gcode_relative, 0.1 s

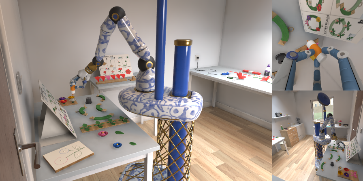R 556 87 211, 72 13 -68, 68 8 73, 26, tips 0 -18 145, 21 9 146, -20 9 146. Base. Camera -292 1222 595, 31 -90 -30, -95 -33 0

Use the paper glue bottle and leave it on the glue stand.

G91 G1 X3.3 Y-22.9 Z-4.8 A-0.3 B0.8 C-2.5 S11.0
